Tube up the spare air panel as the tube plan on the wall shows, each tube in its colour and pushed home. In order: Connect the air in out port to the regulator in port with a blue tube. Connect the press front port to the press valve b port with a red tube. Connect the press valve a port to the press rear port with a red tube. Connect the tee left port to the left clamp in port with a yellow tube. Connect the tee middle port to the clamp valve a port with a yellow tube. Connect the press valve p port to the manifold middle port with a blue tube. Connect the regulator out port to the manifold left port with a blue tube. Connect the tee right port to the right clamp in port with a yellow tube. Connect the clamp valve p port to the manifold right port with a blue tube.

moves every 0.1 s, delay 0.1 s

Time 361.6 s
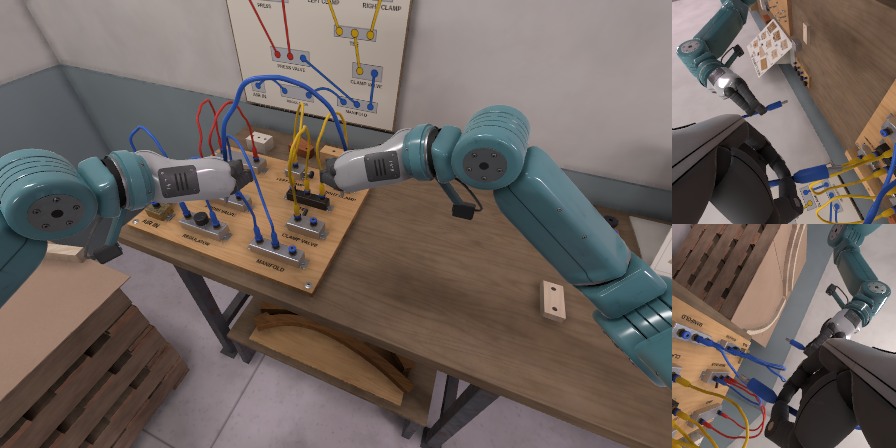C545 R502576352470546584407505464000t519538607i519552608m507545563e590586291 L459577348502544590400508498000t518462606i519448608m507455563e392583256 E493546

R479541525503509496500t501516490i503485489 L489553516503481491500e536546473
R480539532503509496500t502518489i504483488 L490548514503482492500
R482537536503508496500t502520487i504481486 L492541511502484493500
R484537537502507496500t503522484i505479483 L494529508502489495500
R487537535502506497500t503524482i506478481 L496519505501493497500
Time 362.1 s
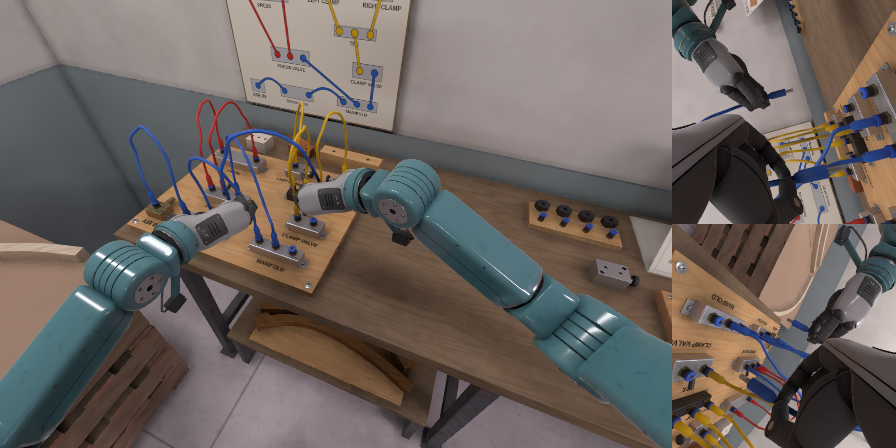C545 R490599367488543590403514481000t519538607i519552608m507545563e572593291 L453603356478541588409525466000t518462606i519448608m507455563e412605243 E493546

R490534530501504498500i505478482 L498509503
R494530525501502499500
R498522518 L500500500500499500500
R500515511500501500500
R500507506t503522484i505479483
